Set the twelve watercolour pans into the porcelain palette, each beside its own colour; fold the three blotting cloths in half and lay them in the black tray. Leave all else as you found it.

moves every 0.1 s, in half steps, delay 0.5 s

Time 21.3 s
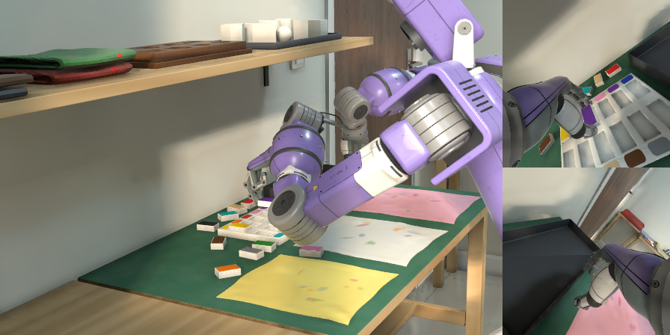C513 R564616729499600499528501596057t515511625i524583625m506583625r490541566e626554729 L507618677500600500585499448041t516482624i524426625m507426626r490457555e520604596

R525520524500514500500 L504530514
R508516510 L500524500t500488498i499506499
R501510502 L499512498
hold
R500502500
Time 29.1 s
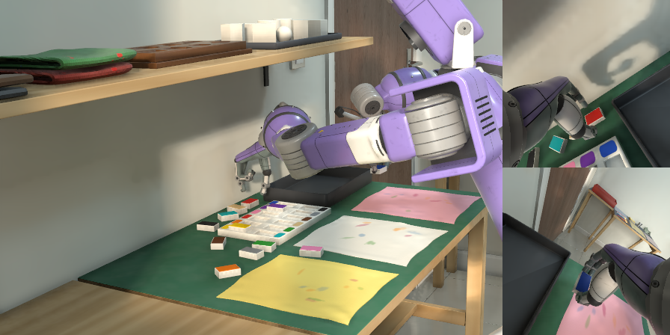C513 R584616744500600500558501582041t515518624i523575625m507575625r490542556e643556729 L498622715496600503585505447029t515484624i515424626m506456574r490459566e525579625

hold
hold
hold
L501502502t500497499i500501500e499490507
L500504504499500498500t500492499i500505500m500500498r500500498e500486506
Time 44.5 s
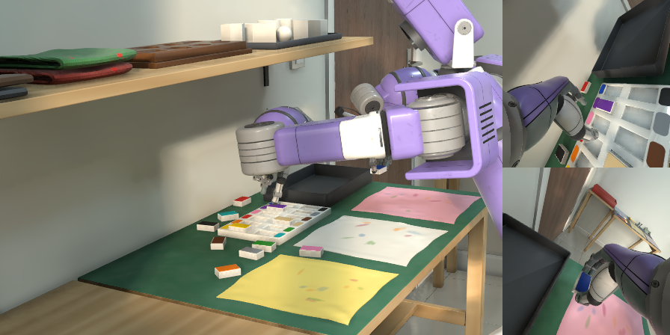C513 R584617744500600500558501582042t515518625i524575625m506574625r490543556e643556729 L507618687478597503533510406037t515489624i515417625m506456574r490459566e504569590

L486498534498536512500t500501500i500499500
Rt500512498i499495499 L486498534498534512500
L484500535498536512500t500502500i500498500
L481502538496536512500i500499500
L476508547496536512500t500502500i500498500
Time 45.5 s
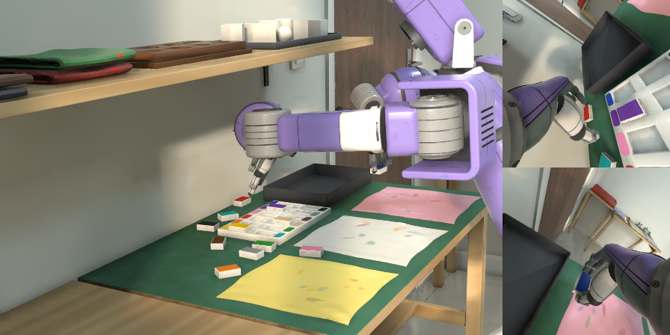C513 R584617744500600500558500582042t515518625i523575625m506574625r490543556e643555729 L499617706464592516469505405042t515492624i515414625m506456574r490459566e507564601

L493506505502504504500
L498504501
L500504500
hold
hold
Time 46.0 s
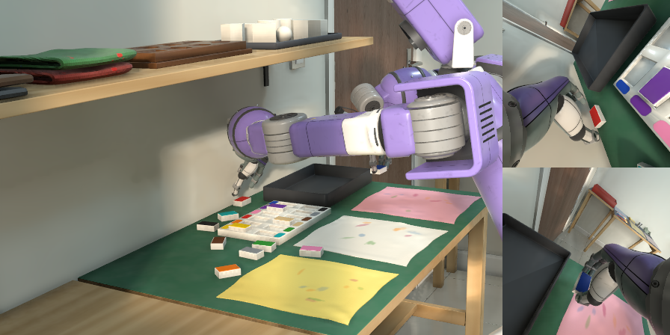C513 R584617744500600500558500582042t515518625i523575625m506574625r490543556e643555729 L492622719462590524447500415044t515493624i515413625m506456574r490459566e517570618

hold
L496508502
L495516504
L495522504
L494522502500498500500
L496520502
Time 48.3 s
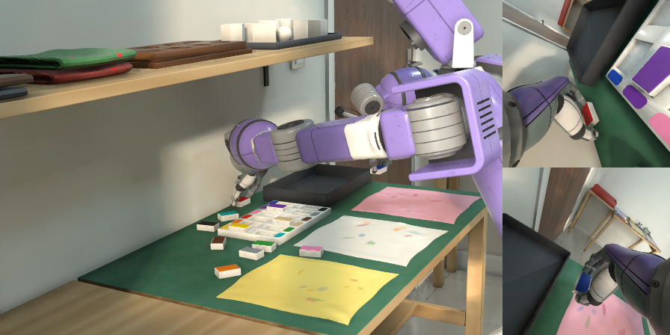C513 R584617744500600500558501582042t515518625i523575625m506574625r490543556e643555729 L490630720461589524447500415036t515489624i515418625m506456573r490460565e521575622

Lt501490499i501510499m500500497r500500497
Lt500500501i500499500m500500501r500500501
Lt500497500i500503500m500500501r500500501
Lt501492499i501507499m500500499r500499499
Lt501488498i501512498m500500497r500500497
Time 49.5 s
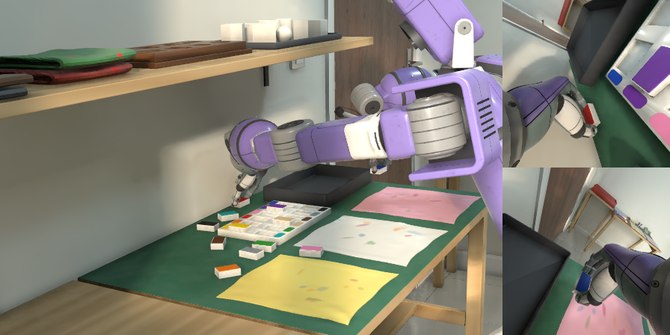C513 R584617744500600500558501582042t515518625i523575625m506574625r490543556e643555729 L490630720461589524447500415026t515482624i515426625m506457571r490460563e521575622

L504454483500490500500e464462465
L506462474500478500500
Rt499512498i500495499 L510476466499470498500m500499498r500499499
L511482463499466498500
L513488462499464498500
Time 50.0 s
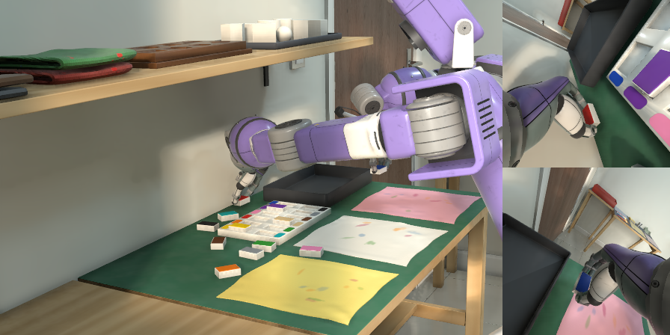C513 R584617744500600500558501582042t515518625i523575625m506574625r490543556e643555729 L490627719461589524447500415026t515482624i515426625m506456566r490459558e520575621

L513488462499462498500
L511490463499462498500
L509492464500462500500
L508496466500462500500e495484489
L509500468500462500500
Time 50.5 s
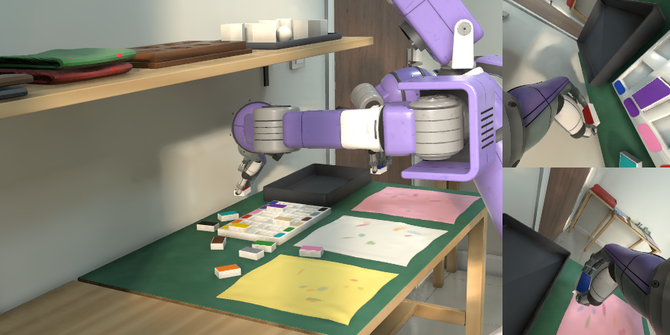C513 R584617744500600500558501582041t514518624i523574625m506575625r490543556e643556729 L492620711457589515467500405026t515482624i515426625m506456563r490458556e511564610

L508502473500462500500
L508506473499462498500
Rt502512498 L510504472500462500500
L509504470500462500500
L509502470500464500500
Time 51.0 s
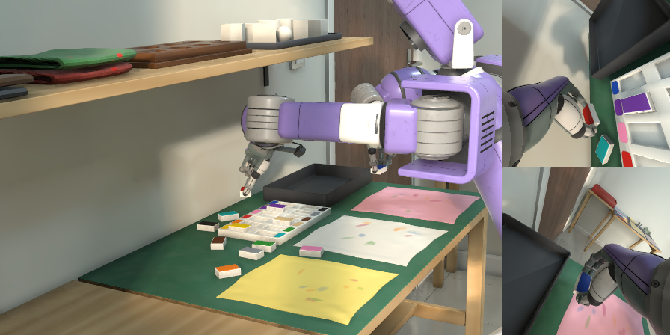C513 R584617744500600500558501582041t513518624i524574625m506575625r490543556e643556729 L494618701454589500501500400026t515482624i515426625m506455563r490457556e508558605

L508504473498464501500e506498515
L508504473498462501500e508496514
L507504471498462501500e508496514
L507502471500462500500
L509506468499462498500
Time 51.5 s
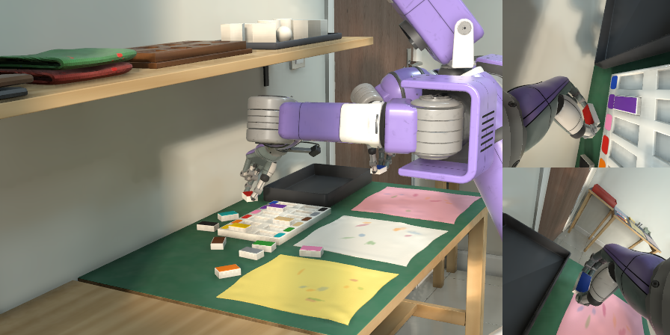C513 R584617744500600500558501582041t514518624i524574625m506574625r490543556e643556729 L497619693457589485534500406026t515482624i515426625m506455563r490457556e508559605

L507504471499462498500
L507504471498464501500
L507504471498464501500
L506504472498466501500
L503516481500476500500
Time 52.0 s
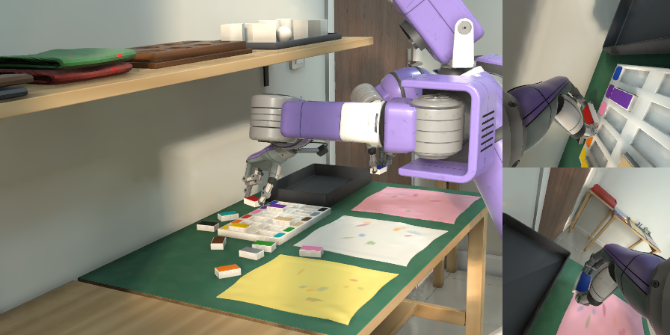C513 R584617744500600500558501582041t515518624i524575625m506574625r490543556e643555729 L499620685465589472563500422026t515482624i515426625m506455563r490457556e510559608

L502526490500488500500
L501522497
L500510500e502498506
L500504500
L500502500
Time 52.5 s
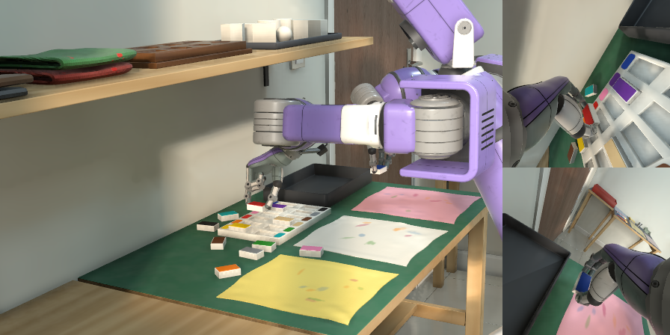C513 R584617744500600500558501582041t515518624i524575625m506574625r490543556e643555729 L501621677475589462584500445026t515482624i515426625m506455563r490457556e511561611

hold
hold
hold
hold
hold
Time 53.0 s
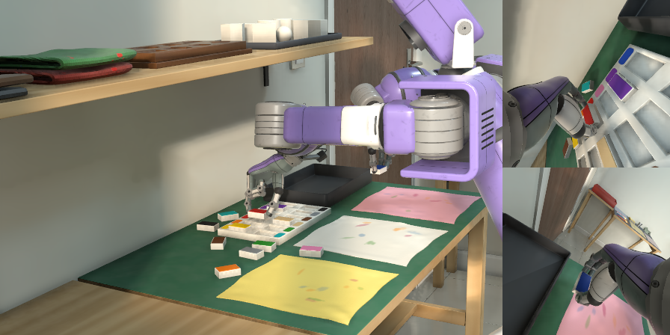C513 R584617744500600500558501582041t515518624i524575625m506574625r490543556e643556729 L501625677477589461585500448026t515482624i515426625m506455563r490457556e512563612

L500502500500498500500
L500504500500496500500
L500506500500496500500
L500508500
L500508500
L500506500
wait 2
Lt501491499i501509499
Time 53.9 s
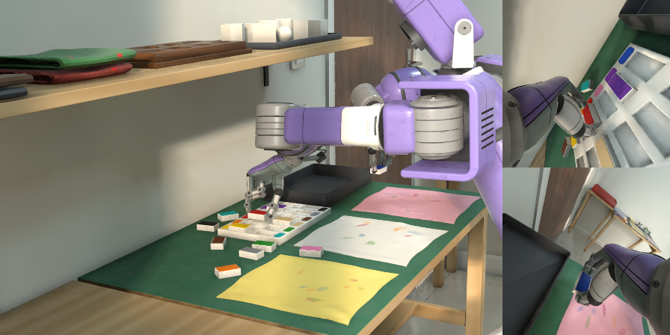C513 R584617744500600500558501582041t515518624i524575625m506574625r490543556e643556729 L501626677477589461586500450026t515482624i515426625m506455563r490457556e512563612

Lt500497500i500503500
Lt500501500i500499500
Lt500501500i500499500
Lt500502500i500498500
Lt500502500i500498500
Lt500504500i500496500
hold
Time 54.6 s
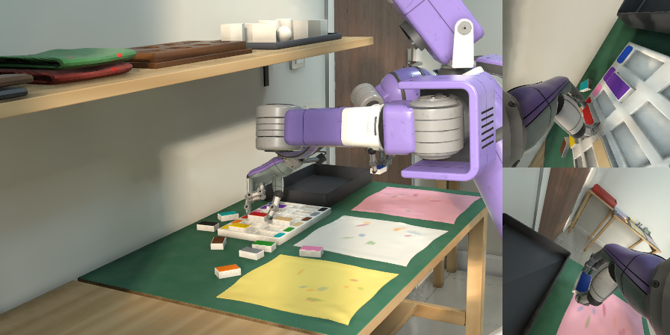C513 R584617744500600500558501582041t515518624i524575625m506574625r490543556e643556729 L501627677477589461586500450027t515482625i515425625m506455563r490457556e512564612

Li500498500
hold
hold
hold
R489500494500492500500 L500488500
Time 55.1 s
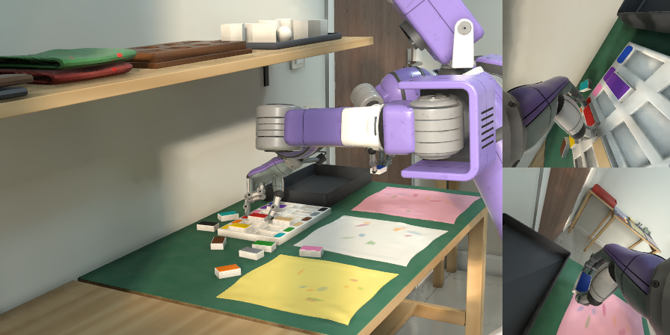C513 R584617744500600500558501582041t515518624i524575625m506574625r490543556e643556729 L501627677477589461586500450032t515486625i515421625m506455563r490457556e512564612

R476498484500482500500 L497474499
R461498475500472500500 L491464499502500499500m500501504r500501503
R455498471500468500500 L483466496506498498500t500499500m500500506r500501505
R450498469500464500500 L472472494512496493500m500500506r500501505
R448496468500464500500 L459484491516496491500i500499500m500500506r500501506
R448496468500464500500 L452492489518496490500m500500505r500501505
R448498468500462500500 L452494488518496490500m500501504
R450498469500464500500 L452494489518496490500e482498458
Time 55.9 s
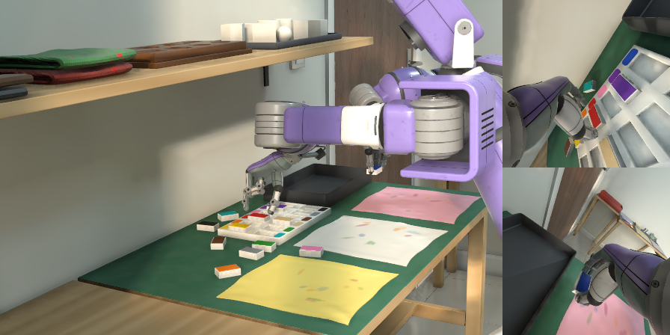C513 R580616742500600500548500588041t515518624i524575625m506574625r490543556e641555729 L500622676477589461586500450034t515487625i515420625m506456563r490458557e512562611

R449498467500464500500 L452496489518494492500t500501500m500500501r500500501e484498457
R449496467500464500500 L452500488520494492500m500500501
R450496469499464503500 L452504489520496490500
R448496468499462503500e472490496 L450504488518496490500
R450498469500464500500 L452506489518496492500i500499500
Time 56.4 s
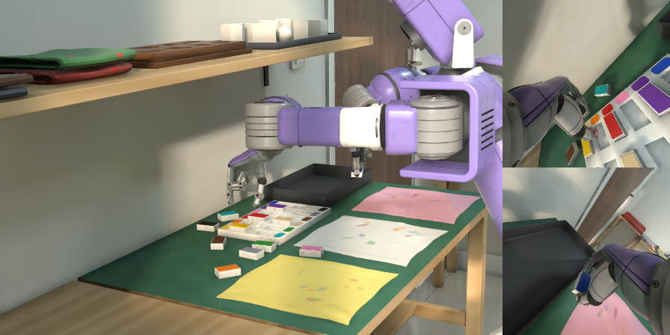C513 R567616733500600500518500598041t515518624i524575625m506574625r490543556e633555730 L491618675485595473588500453034t515487625i515420625m506456573r490460565e507561602

R450498469500464500500 L454508489518496492500
R450498469500464500500 L457510490518496492500
R450500469501464502500 L474514494513496495500
R449504467501464502500 L488520496
R449506467498464501500 L498516501
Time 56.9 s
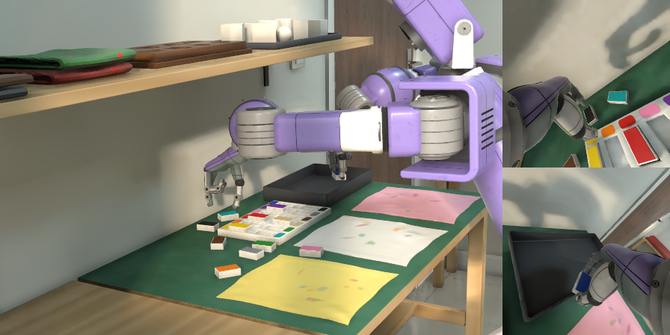C513 R553615725500600500485500599041t515518624i524575625m506574625r490543556e626553729 L479618673494599488590500456034t515487625i515420625m506457574r490460566e503563592

R450504469498464501500 L500508500
R450504469500462500500 L500504500
R452504468501464502500
R450504469499464503500e475496493 L500502500
R451508471498464501500
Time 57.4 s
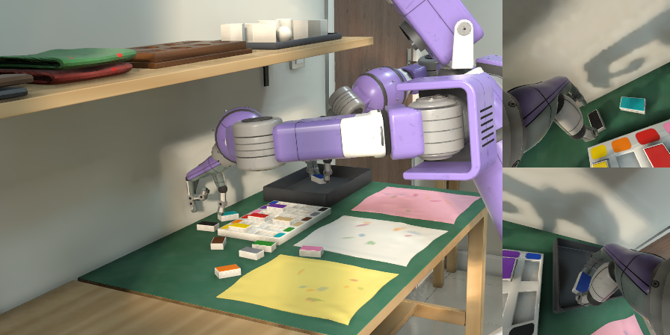C513 R540615717500600500454500589041t515518624i524575625m506574625r490543556e618553728 L470622671500600500591500459035t515487625i515419625m506457574r490460566e502566586

R451514475500466500500
R456524482500470500500
R470532491501480502500
R490536496
R500528500
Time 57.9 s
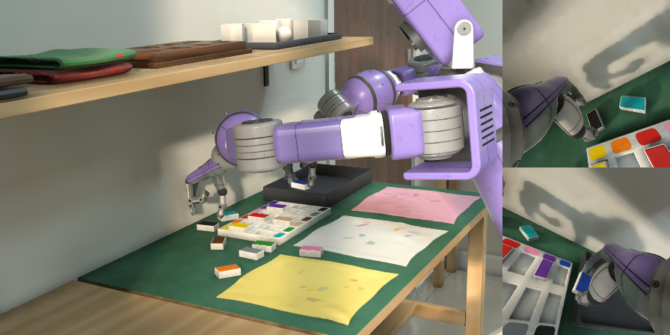C513 R527616708500600500428500569041t515518624i524575625m506574625r490543556e611553726 L470623671500600500591500459035t515487625i515419625m506457574r490460566e502567586

hold
R500504500
R500502500
hold
hold
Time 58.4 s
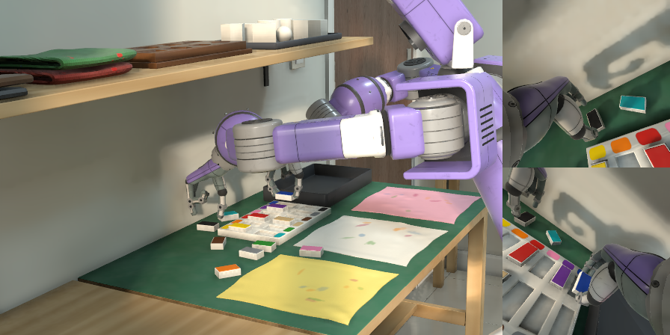C513 R518623704500600500415500552041t515518624i524575625m506574625r490543556e605556725 L470623671500600500591500459035t515487625i515419625m506457574r490460566e502567586

hold
hold
hold
R500502500 L500510500
R498504501500498500500 L500520500
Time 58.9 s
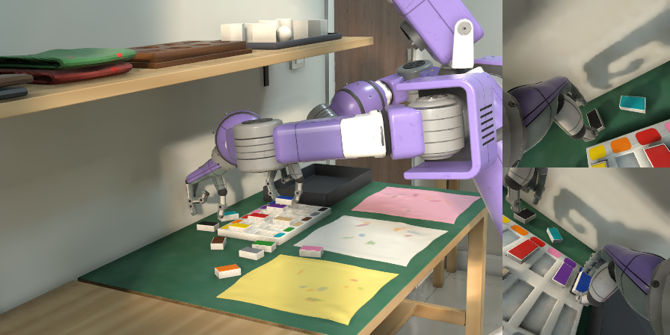C513 R518625704500600500415500552041t515518624i524575625m506574625r490543556e605557725 L470623671500600500591500459035t515487625i515419625m506457574r490460566e502567586

R498506501 L500526500
R500506500 L500524500
R500506500 L500522500e502504504
R500506500 L500516500
L500508500
hold
L500500500
hold
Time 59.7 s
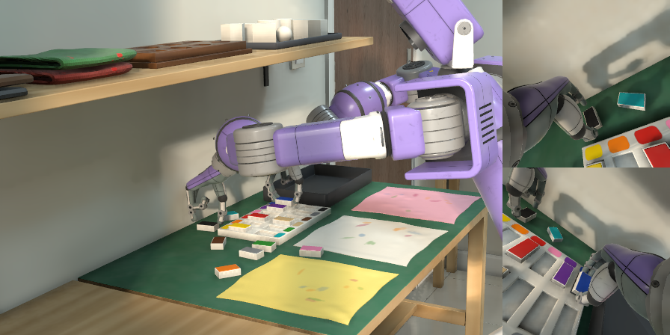C513 R518626704500600500414500552041t515518624i524575625m506574625r490543556e605558725 L470627671500600500591500459035t515487625i515419625m506457574r490460566e503569586

Rt501509499i499496499m500495498 Lt500497500i500503500
Rt500503500i500499500m500498500 Lt500495500i500505500
Rt500499500i500501500m500501500
Rt500499500i500501500m500501500 Lt500496500i500505500
Rt500498500i500502500m500502500 Lt500496500i500504500
Rt500498500i500503500m500502500 Li501504500
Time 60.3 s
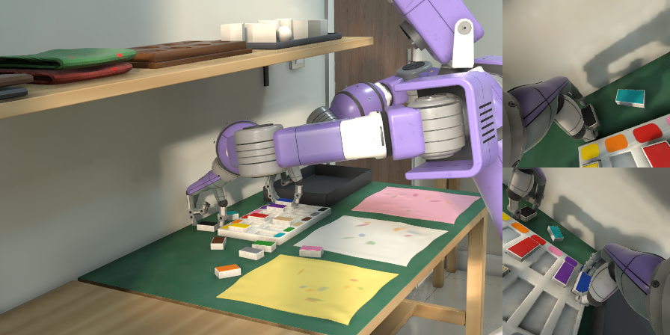C513 R518626704500600500414500552042t515518624i523575625m506574625r490543556e605558725 L470630671500600500591500459034t515487625i515419625m506457574r490460566e503570586

Rt500495500i500504500m500504500 Lt501493499i501508499m500500497r500500498
Ri500503500 Lt501489498i501511498r500500497
Rt500495500i500501500 Lm500500497
Rt500499500 Lt501488498i501512498m500500497r500500497
Lm500500497r500500497
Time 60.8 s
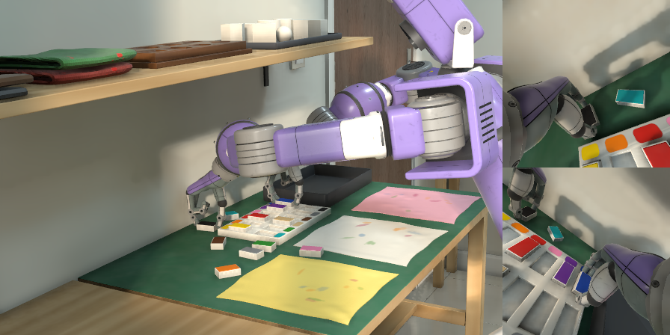C513 R518626704500600500414500552046t515516625i523577625m506577625r490543556e605558725 L470630671500600500591500459027t515483625i515424626m506457574r490460566e503570586

Lt501488498m500500497
Lm500500497r500500497
hold
Lm500500497r500499497
R500498500 L500498500
R500480500 L500484500m500500497r500499498
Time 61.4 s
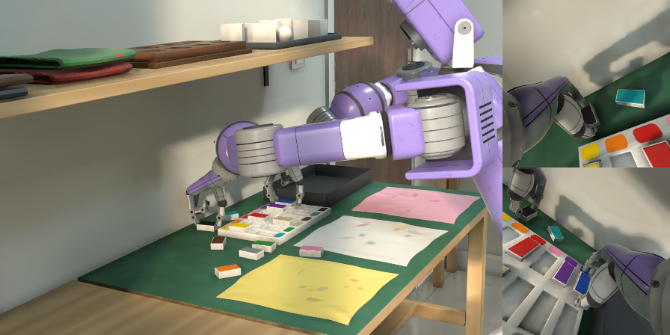C513 R518626704500600500414500552054t514511625i523580625m506580625r490543556e605558725 L470630671500600500591500459025t515482624i515425625m506457570r490459562e503570586

R503460503i500501500m500501500r500499502 L503466501
R520450511r500499505 L516456506
R541454522i500502500m500502500r500499506 L531460513499502498500m500499499r500499499
R561466531r500499505 L550470521499504498500
R572476537t500499500i500503500m500502500r500499505 L563482526500504500500
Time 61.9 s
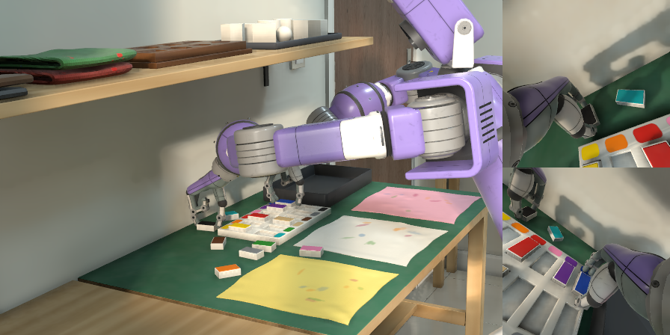C513 R518626704500600500414500552053t514511625i523580625m506580625r490543556e605558725 L470629671500600500591500459025t515481624i515425625m506457565r490459558e503570586

R578482541r500498504 L570488527500504500500e504490524
R580484542r500499503e595492510 L572488528500504500500e505488528
R582488542t501499500m500501500r500499502 L572488528500504500500
R581492540m500501500 L570490527498504501500
R581498538 L570494527497506499500
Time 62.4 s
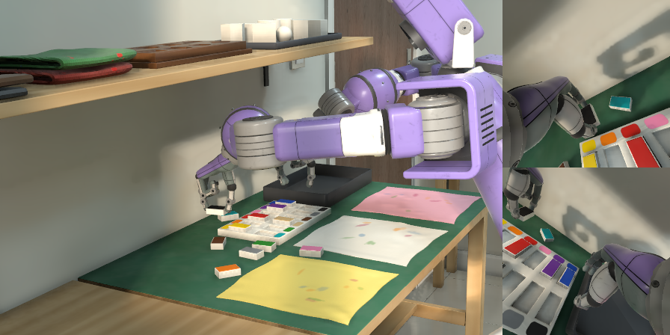C513 R529615710499600501414499552055t514512625i524582625m506582625r490542563e619553728 L480620675500600500591500458026t515481624i515425625m506456563r490457556e503566588

R581500540t500499500i500501500m500501500 L570496527
R584500541499502498500 L572500528500504500500e513498538
R584500541t500498500m500501500 L572504528500504500500e514498540
R583500539t500499500 L570508527500506500500
R581500538t500499500i500501500m500501500 L568508528
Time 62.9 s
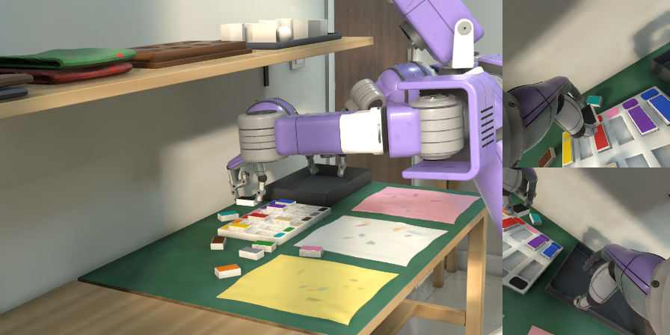C513 R548612720499600500414499552058t515510625i524583625m506583625r490540566e639553729 L496617681500600500589500455026t515481624i515425625m506456563r490457556e504564594

R581500540 L571508529500504500500
R581502538 L570508527499504498500
R565502532 L570510527499506498500
R545500520 L563512526e528504541
R522500512 L542520517
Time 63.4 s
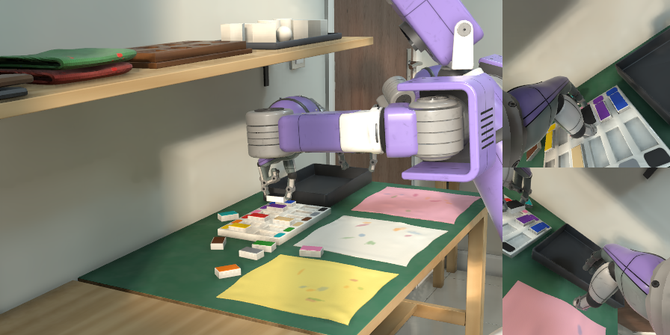C513 R570612730500600500415500552060t515509625i524584625m506584625r490540566e664558724 L514618688500600500587500451026t515481624i515425625m506456563r490457556e508565604

L516526506
R500500500 L504524500
hold
L500502500
hold
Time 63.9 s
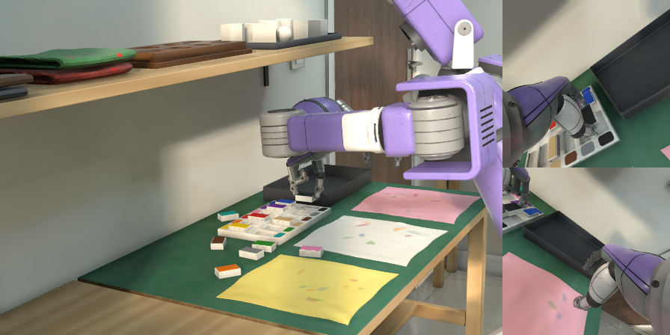C513 R586612738500600500415500552061t515509625i524585625m506585625r490540566e682562713 L532621695500600500585500448026t515481624i515425625m506456563r490457556e515567617

hold
L500500500
hold
hold
hold
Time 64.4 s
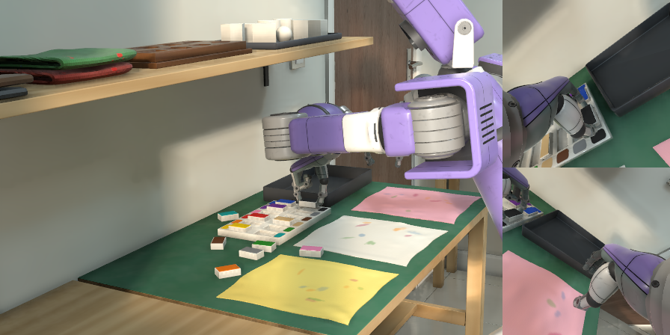C513 R587612738500600500415500552061t515509625i524585625m506585625r490540566e682562713 L533625695500600499585499448026t515481624i515425625m506456563r490457556e516569617

L500502500501502502500
L499504498
L499506498500502500500
L499508498
hold
L500506500
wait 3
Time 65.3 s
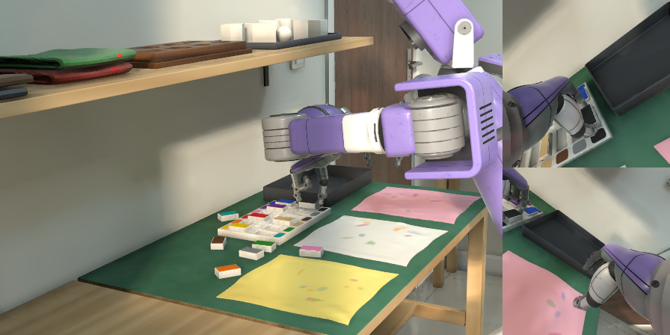C513 R586612738500600500415500552061t515509625i524585625m506585625r490540566e682562713 L533625695500600500585500447026t515481624i515425625m506456563r490457556e516570617

Lt500494499i501506499
Lt499500500i500501500
Lt500501500i500499500
Lt500501500i500498500
Lt501502500i500497500
Lt500503500i500497500
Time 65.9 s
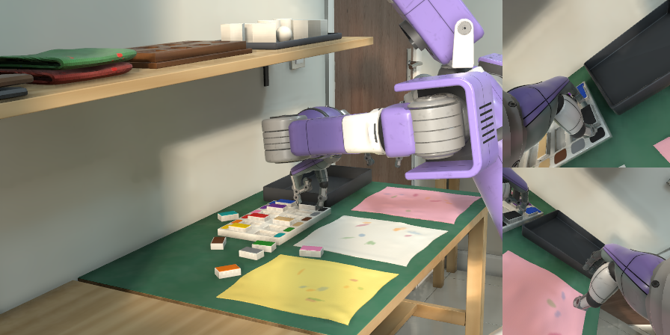C513 R586612738500600500415500552061t515509625i524585625m506585625r490540566e682562713 L533626695500600500585500447026t515481624i515425625m506456563r490457556e516570617

Lt500504500i500496500
Lt500502500i500498500
Lt500501500m500500502r500501502
Lm500501506r500501505
Lm500502507r500502506
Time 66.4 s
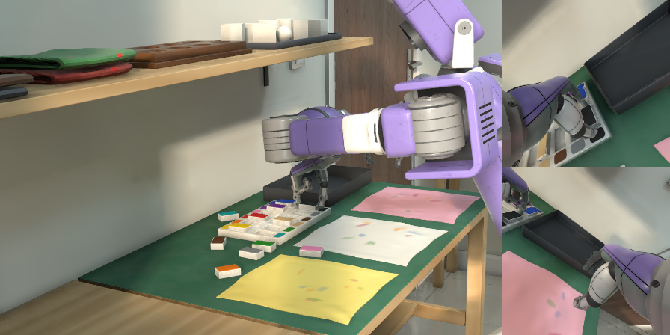C513 R586612738500600500415500552061t515509625i524585625m506585625r490540566e682562713 L533626695500600500585500447029t515484624i515423625m506456563r490457556e516570617

Lm500501507r500502506
Lm500500506r500501505
Lm500499504
Lr500500502
L500490500
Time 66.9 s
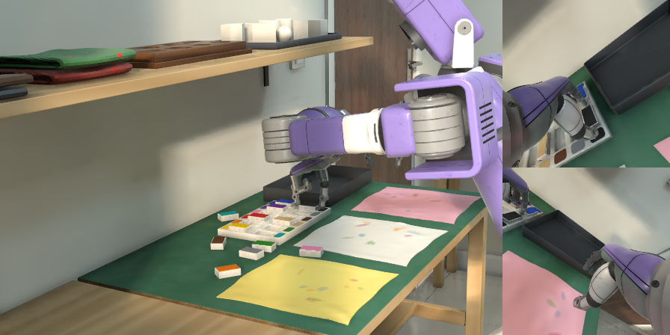C513 R586612738500600500415500552061t515509625i524585625m506585625r490540566e682562713 L533626695500600500585500447034t515487624i515420625m506456565r490458558e516570617

L499470498r500500501
L486460497500494500500
L464464496500480500500
L444478495500468500500i500499500e498486501
L435488494500464500500e497488499
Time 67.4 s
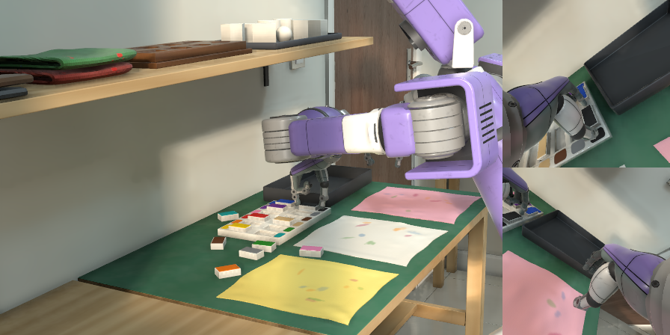C513 R586612738500600500415500552061t515509625i524585625m506585625r490540566e682562713 L533626695500600500585500447034t515487624i515420625m506457574r490460565e516570617

L430494494500462500500e500494500
Re500506500 L432494493500462500500e501496502
L432496492500462500500
L432496492501464502500
R500500500 L430498492501462502500
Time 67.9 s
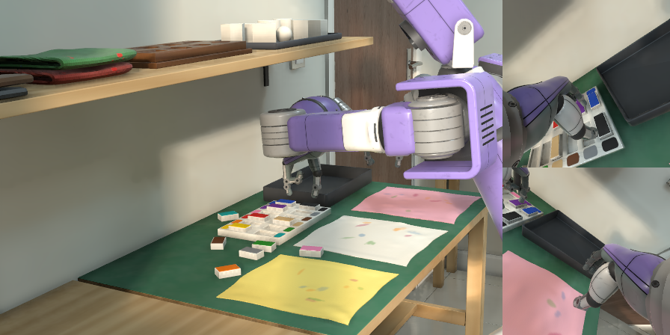C513 R586612738500600500415500552061t515509625i524585625m506585625r490540566e682562713 L526619694500600500591500458034t515487624i515420625m506456574r490460566e515567616

L432504493500462500500
L432506493498462501500t500501500
L430506494499464503500
L432506493501464502500
L430508494501462502500
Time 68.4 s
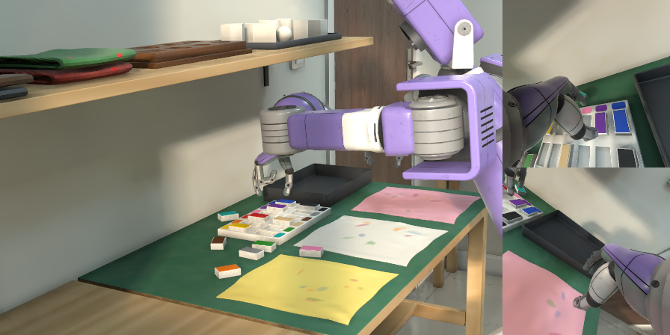C513 R586612738500600500415500552061t515509625i524585625m506585625r490540566e682562713 L508618693501600500600499491034t515487624i515419625m506456574r490460566e515566616

L443512493500468500500
L465518495500480500500
L484518498501492502500
L494514500
hold
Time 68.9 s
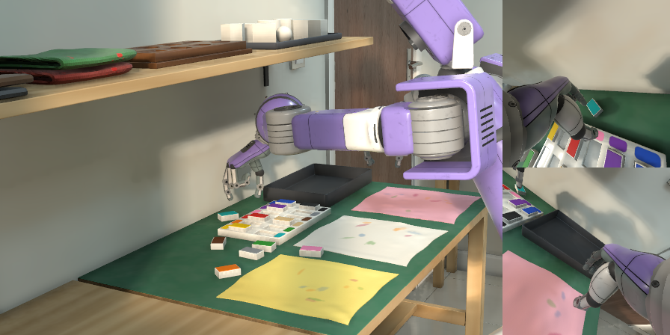C513 R586612738500600500415500552061t515509625i524585625m506585625r490540566e682562713 L488619691501600500596499528035t515488624i515419625m506456574r490460566e520567623

L500502500
L500502500
hold
hold
hold
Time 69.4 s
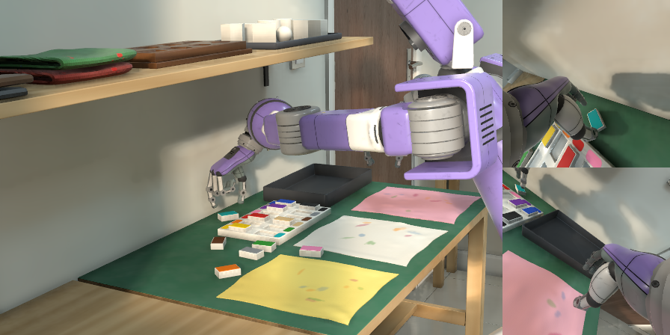C513 R586612738500600500415500552061t515509625i524585625m506585625r490540566e682562713 L482623690500600500592500539035t515488624i515419625m506456574r490460566e524568627

L501510502500498500500
L501520502
L501526502
L500524500
L500520500
L500516500
